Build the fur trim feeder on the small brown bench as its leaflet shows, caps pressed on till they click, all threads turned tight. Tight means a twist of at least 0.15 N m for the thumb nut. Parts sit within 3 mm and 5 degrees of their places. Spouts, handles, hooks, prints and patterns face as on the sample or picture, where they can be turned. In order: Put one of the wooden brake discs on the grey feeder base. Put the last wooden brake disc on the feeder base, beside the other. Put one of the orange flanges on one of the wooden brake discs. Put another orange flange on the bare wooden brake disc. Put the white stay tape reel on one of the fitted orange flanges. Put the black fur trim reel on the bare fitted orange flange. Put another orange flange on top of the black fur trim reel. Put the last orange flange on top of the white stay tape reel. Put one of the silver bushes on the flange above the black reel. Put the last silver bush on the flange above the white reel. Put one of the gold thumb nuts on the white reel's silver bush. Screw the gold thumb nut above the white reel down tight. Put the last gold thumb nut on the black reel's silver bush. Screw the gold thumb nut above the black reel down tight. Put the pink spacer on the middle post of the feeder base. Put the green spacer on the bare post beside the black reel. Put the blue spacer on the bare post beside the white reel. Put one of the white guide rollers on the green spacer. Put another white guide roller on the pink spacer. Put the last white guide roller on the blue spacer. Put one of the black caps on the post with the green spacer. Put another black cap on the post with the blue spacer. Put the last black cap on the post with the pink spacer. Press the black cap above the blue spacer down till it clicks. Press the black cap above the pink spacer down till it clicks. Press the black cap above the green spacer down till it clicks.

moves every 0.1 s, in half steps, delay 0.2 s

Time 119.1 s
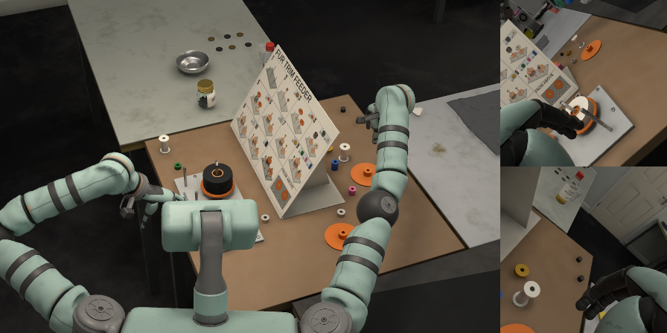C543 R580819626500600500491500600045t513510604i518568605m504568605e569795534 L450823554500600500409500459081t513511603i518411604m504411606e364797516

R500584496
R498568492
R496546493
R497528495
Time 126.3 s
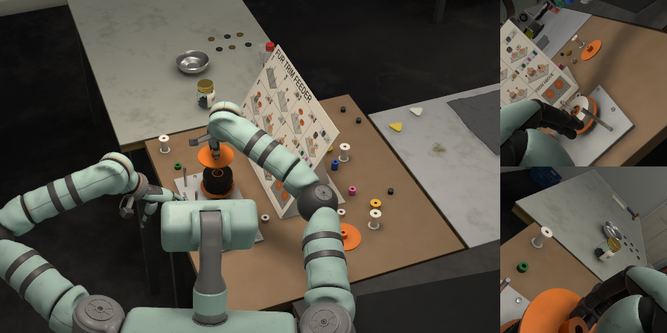C543 R478820611500600500480500598016t514524604i517553605m504553605e538796541 L450823554500600500409500459081t513511603i518411604m504411606e364797516

R503496496
R503498496
R504506498
R503512501
R503512501
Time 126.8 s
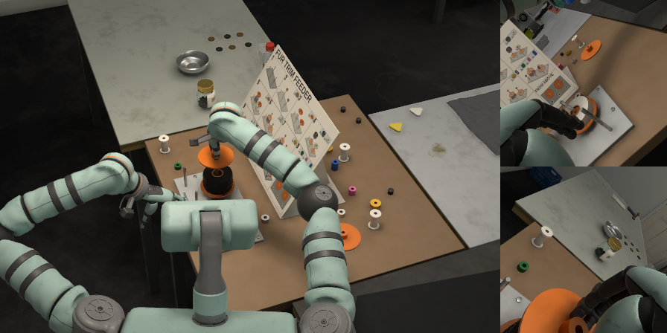C543 R478820611500600500480500598016t514524604i517553605m504553605e538796541 L450823554500600500409500459081t513511603i518411604m504411606e364797516

R504508498
R503506496
R503504496
R503504496
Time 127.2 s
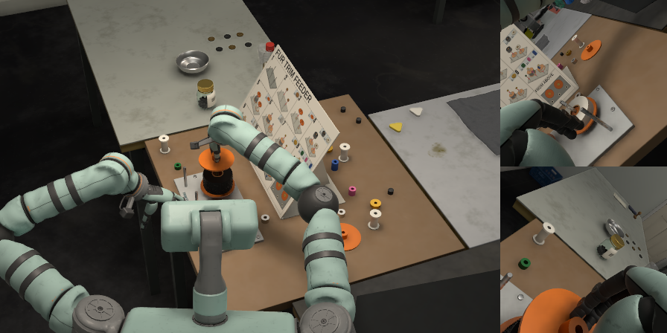C543 R478823612500600500480500598016t514524604i517553605m504553605e538798541 L450823554500600500409500459081t513511603i518411604m504411606e364797516

R503504496
hold
hold
hold
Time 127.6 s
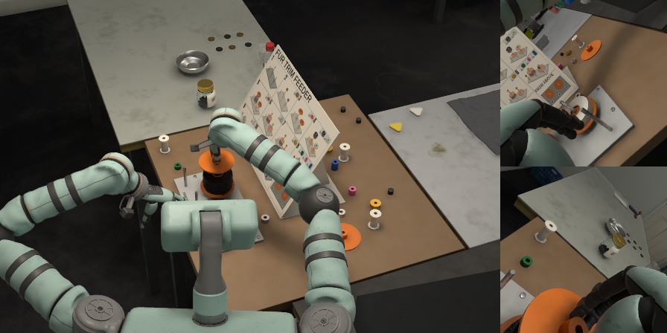C543 R478825611500600500480500598016t514524604i517553605m504553605e539799542 L450823554500600500409500459081t513511603i518411604m504411606e364797516

Rt500511497
hold
R505498497
hold
R504496498
hold
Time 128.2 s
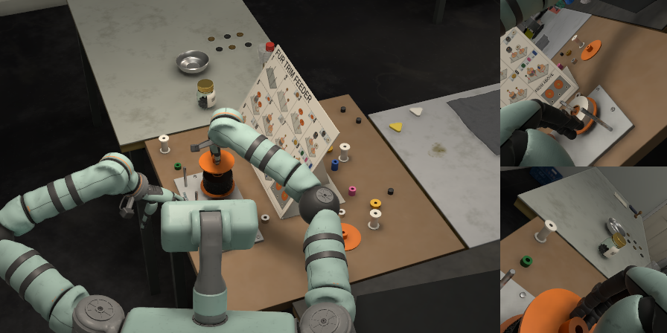C543 R478825612500600500480500598016t513524604i517553605m504553605e539799542 L450823554500600500409500459081t513511603i518411604m504411606e364797516

hold
R503504496
R501514497
R501526497
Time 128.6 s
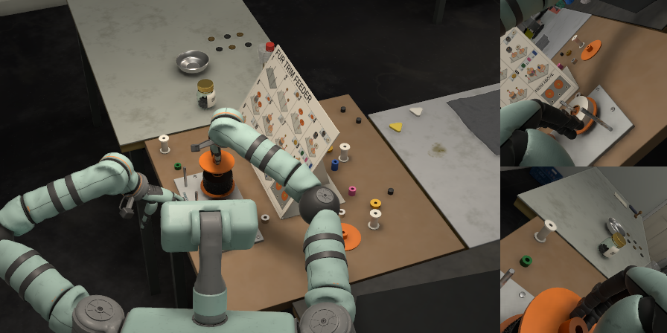C543 R478825612500600500480500598016t513524604i517553605m504553605e539799542 L450823554500600500409500459081t513511603i518411604m504411606e364797516

R503534496
R503530496
R504522498
hold
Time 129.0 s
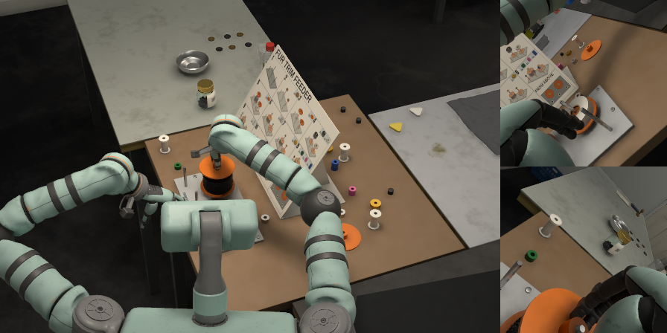C543 R478831612500600500480500598016t513524604i517553605m504552605e540802542 L450823554500600500409500459081t513511603i518411604m504411606e364797516

R503500496
hold
hold
R502496499501498502500t499509498i500494498m500497499
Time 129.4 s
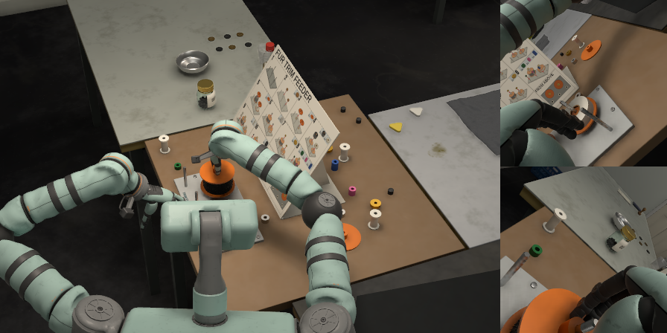C543 R478834611500600500480500598016t513524604i517553605m504552605e541804542 L450823554500600500409500459081t513511603i518411604m504411606e364797516

Rt500503500i500498500m500499500
Rt500499500i500501500m500501500
Ri500502500m500502500
Rt500499500i500502500m500502500
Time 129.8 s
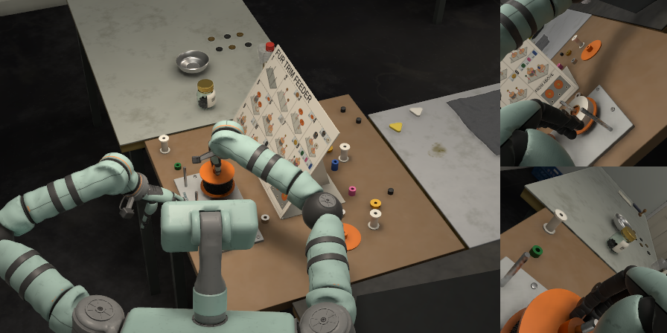C543 R478834612499600500479500598017t513523604i518553605m504552605e541804542 L450823554500600500409500459081t513511603i518411604m504411606e364797516

R503494496t500498500i500503500m500503500
R502476495t500495500i500507500m500507500
R502458495500498500500t500489500i500512500m500512500
R504444495502496499500t500491500i500511500m500511500
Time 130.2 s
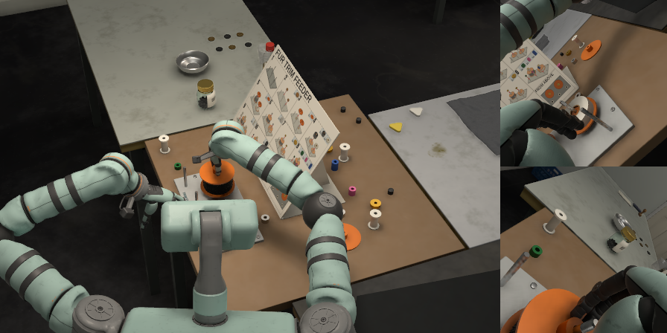C543 R478834612499600500479500598021t513521605i518555605m504555605e541804542 L450823554500600500409500459081t513511603i518411604m504411606e364797516

R511438492502492499500
R532442479500488500500
R555454467500484500500
R576466456500480500500m500501500
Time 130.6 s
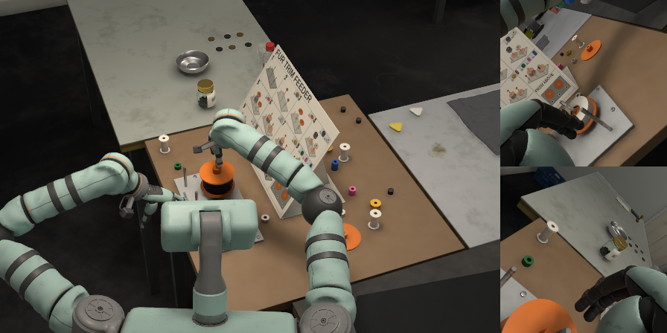C543 R479823611500600501476499597043t513512605i518567605m504567605e541799542 L450823554500600500409500459081t513511603i518411604m504411606e364797516

R586474448498474501500
R588484443498470501500e601508472
R587494441497466499500e596514468
R582502441497464499500
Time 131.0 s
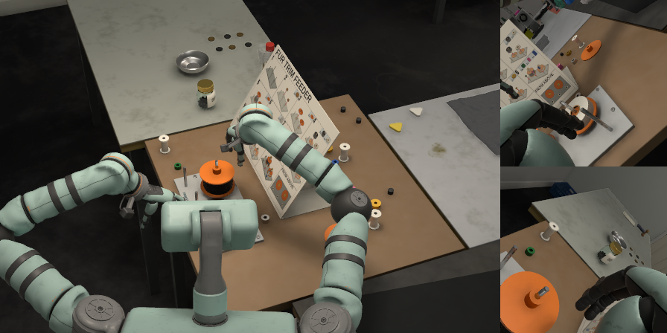C543 R494816603500600501461499592045t513511605i518568605m504568605e559798539 L450823554500600500409500459081t513511603i518411604m504411606e364797516

R579510443497464499500
R576514442499464498500
R576520442498462501500
R580526445498464501500
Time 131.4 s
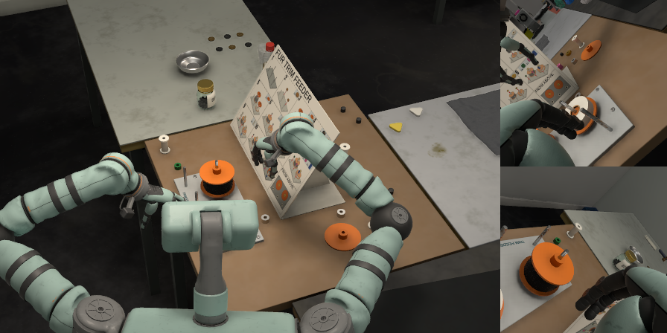C543 R514817589500600501436499577045t513511605i518568605m504568605e584804528 L450823554500600500409500459081t513511603i518411604m504411606e364797516

R586532448497466499500
R590536456497468499500
R591538462498472501500
R589540467500474500500
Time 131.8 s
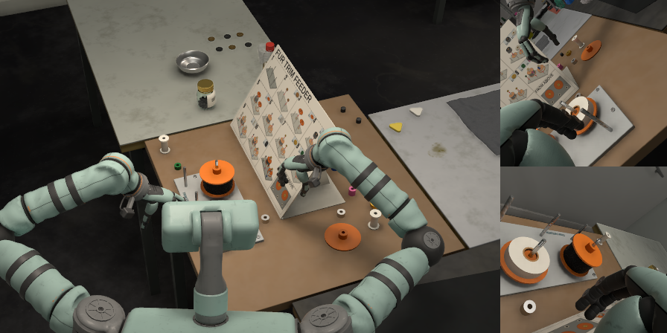C543 R529822579500600501420499560045t513511605i518568605m504568605e595808518 L450823554500600500409500459081t513511603i518411604m504411606e364798516

R589544472499476498500
R582544475499482498500
R569542480499486498500
R543542487497490499500
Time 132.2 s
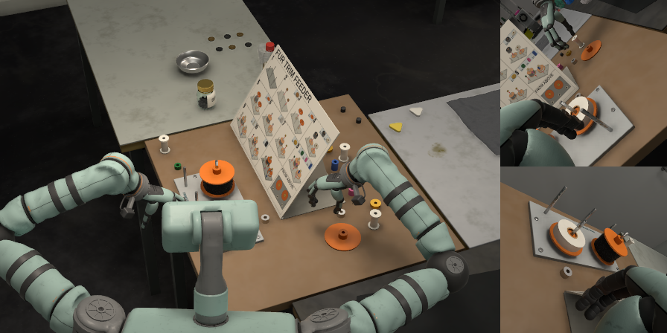C543 R548832572499600501410499543045t513511605i518568605m504568605e605812505 L450823554500600500409500459081t513511603i518411604m504411606e364798516

R521542493497494499500
R507536496
R501528497
R500514496
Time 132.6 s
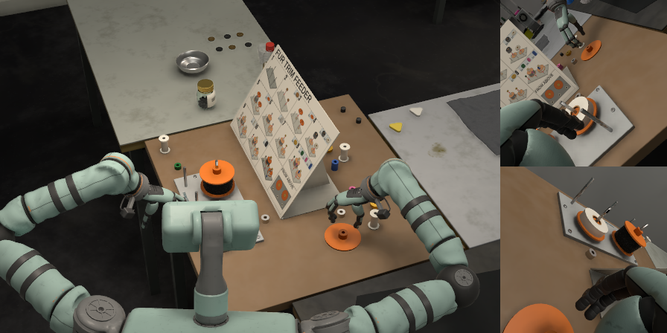C543 R559843570500600500406500535045t513511605i518568605m504568605e609815498 L450823554500600500409500459081t513511603i518411604m504411606e364798516

hold
R499496498
hold
hold
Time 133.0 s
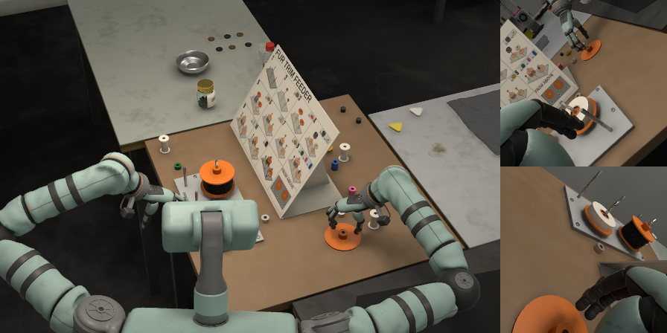C543 R559846569500600500406500535045t513511605i518568605m504568605e609816497 L450823554500600500409500459081t513511603i518411604m504411606e364798516

hold
R499496498
R497496499
hold
hold
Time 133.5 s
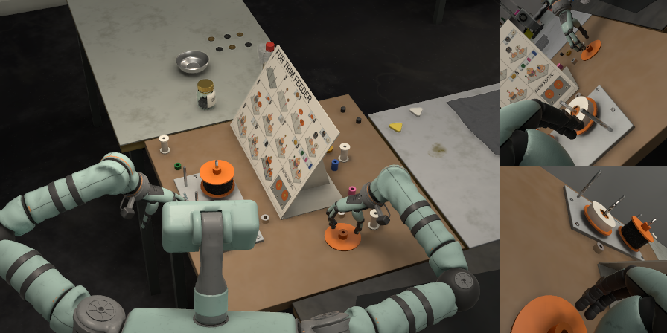C543 R559845569500600500407500535045t513511605i518568605m504568605e609816498 L450823554500600500409500459081t513511603i518411604m504411606e364798516

hold
R499506498t499506500i500494500m500495500
R497518499t499511500i500489500m500489500
R496522497t500512500i500488500m500488500
R498520496t500511500i500487500m500488500
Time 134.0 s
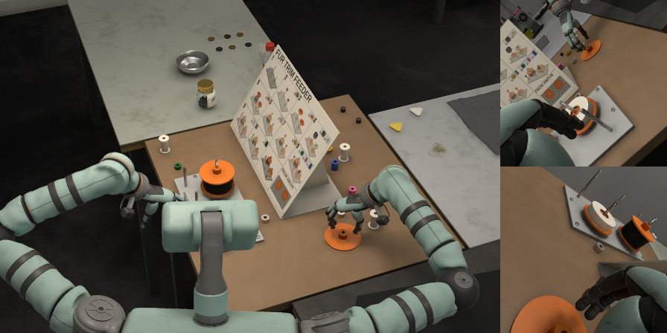C543 R559846570500600500407500536043t513512605i518567605m504567605e609817498 L450823554500600500409500459081t513511603i518411604m504411606e364798516

R499514498t500510500i500494500m500495500
R499508498t500504500i500494500m500495500
R499504498t500502499i500497499m500499499
Rt501506498i499494498m500497499
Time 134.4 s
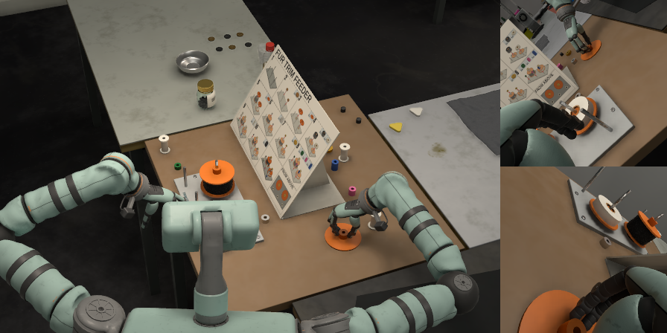C543 R559851570500600500407500536018t513524605i518553606m504554606e609819498 L450823554500600500409500459081t513511603i518411604m504411606e364798516

Rt502512496i499492497m500497498
hold
Rt501513496i500491498m500495499
hold
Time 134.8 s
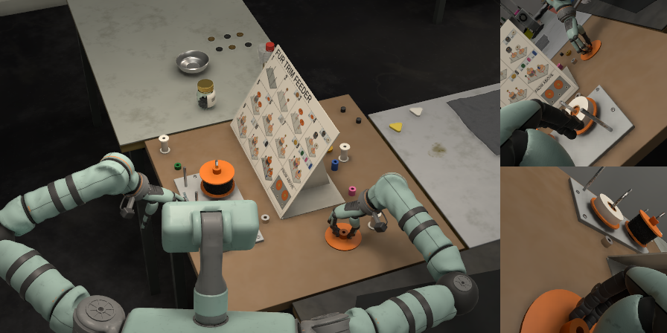C543 R558852570500600500407500536016t513524605i518552605m503553605e609819498 L450823554500600500409500459081t513511603i518411604m504411606e364798516

hold
Ri499491497
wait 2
R501496497
R501490497
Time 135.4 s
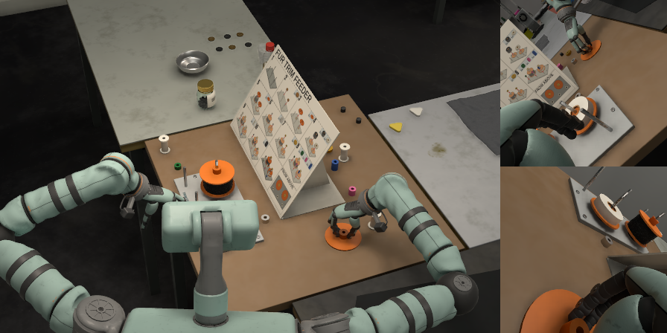C543 R558852570500600500407500536015t513524604i518551606m503553605e609819498 L450823554500600500409500459081t513511603i518411604m504411606e364798516

R499472498
R496454497
R482442496
R462434493
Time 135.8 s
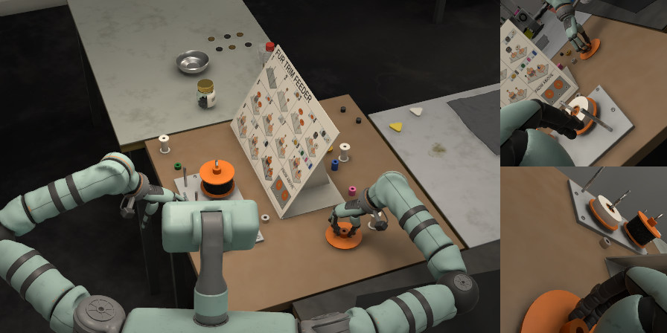C543 R559849570500600500406500535016t512524604i518551606m503553605e609818498 L450823554500600500409500459081t513511603i518411604m504411606e364798516

R442430492
R424428492
R412434496
R406442502500500500500
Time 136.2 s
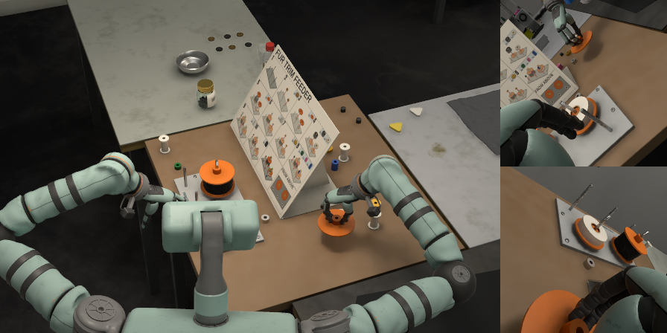C543 R551836569500600500407500536016t512524604i518551606m503553605e607813502 L450823554500600500409500459081t513511603i518411604m504411606e364797516

R403450508500502500500
R398456512
R396462513
R396468516
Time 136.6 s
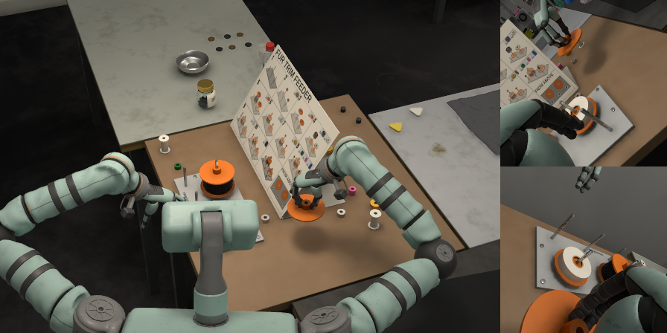C543 R531824570501600500407501536016t512524604i518551606m503553605e598810515 L450823554500600500409500459081t513511603i518411604m504411606e364797516

R396478521501502502500
R398486524
R409498525
R425508521504500503500
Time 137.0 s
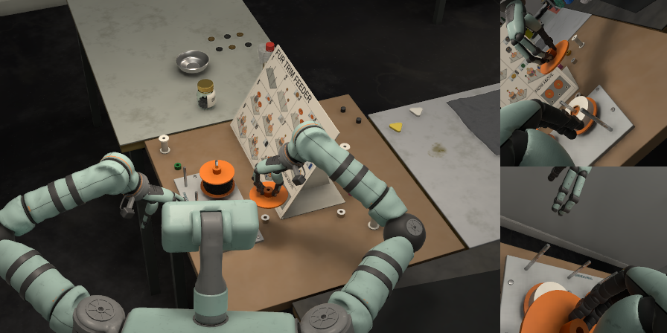C543 R508817574501600499407501537016t512524604i518551606m503553605e582805529 L450823554500600500409500459081t513511603i518411604m504411606e364797516

R453522513
R477536508
R492538502
R500530500
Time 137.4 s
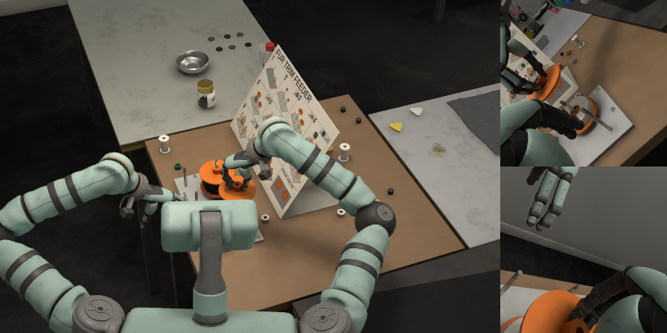C543 R491819578501600500407500537016t512524604i518551606m503553605e569806536 L450823554500600500409500459081t513511603i518411604m504411606e364797516

R504514498
hold
R501498497
hold
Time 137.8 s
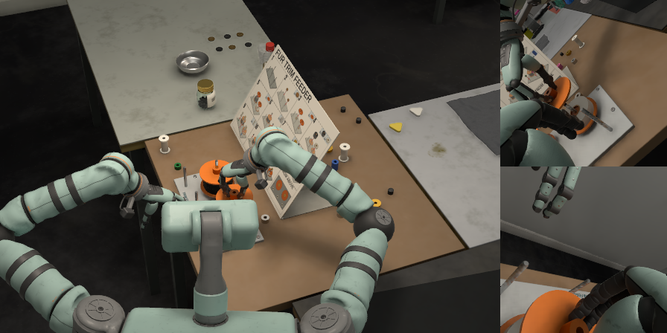C543 R490826579500600501407500537016t512524604i518551606m503553605e570810537 L450823554500600500409500459081t513511603i518411604m504411606e364797516

hold
hold
R503496496
hold
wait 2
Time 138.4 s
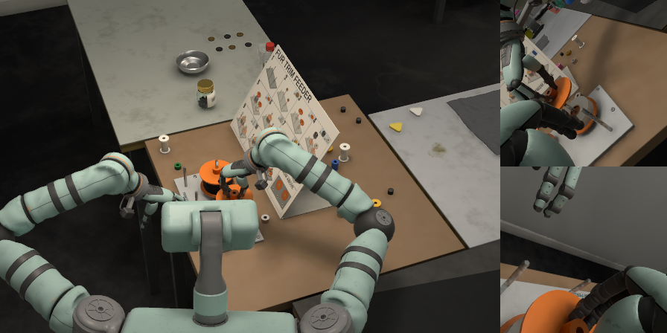C543 R490826579500600501407500537016t512524604i518551606m503553605e570810537 L450823554500600500409500459081t513511603i518411604m504411606e364797516

R500502500
R496508502
R497510499
R499506498
R502504499
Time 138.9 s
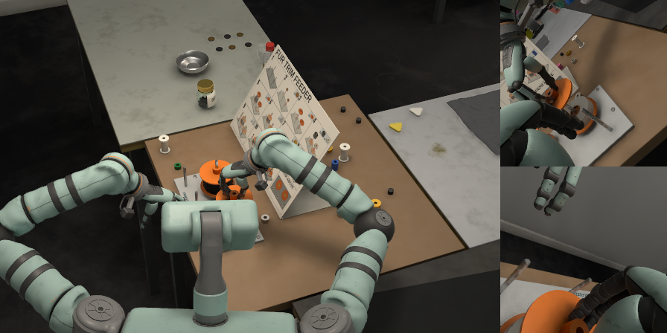C543 R490827579500600501407500537016t512524604i518551606m503553605e569811537 L450823554500600500409500459081t513511603i518411604m504411606e364797516

R502504499
R501504497
R501504497
R501504497
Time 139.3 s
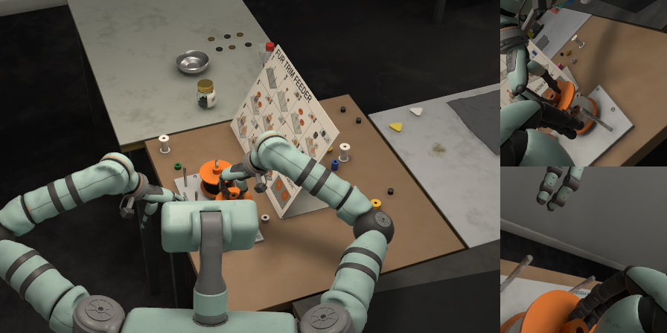C543 R490829580500600501407500537016t512524604i518551606m503553605e570812537 L450823554500600500409500459081t513511603i518411604m504411606e364797516

R501504497
hold
hold
hold
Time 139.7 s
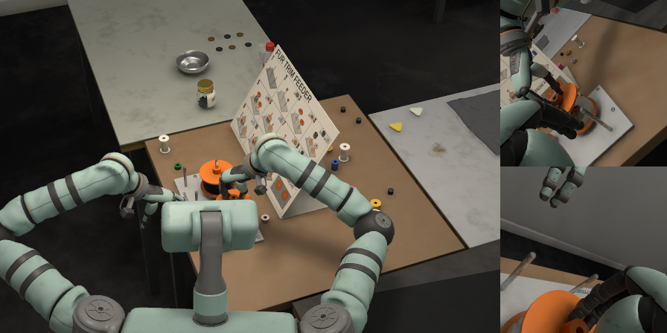C543 R490831579500600501407500537016t512524604i518551606m503553605e570813537 L450823554500600500409500459081t513511603i518411604m504411606e364797516

R501506497
R501516497
R501528497
R501534497
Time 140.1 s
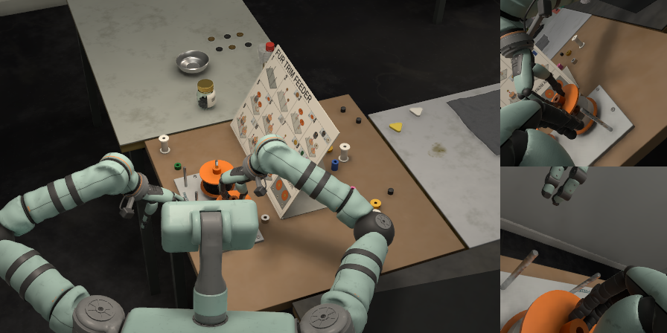C543 R490832579500600501407500537016t512524604i518551606m503553605e570814537 L450823554500600500409500459081t513511603i518411604m504411606e364797516

R501530497
R501522497
hold
R501500497
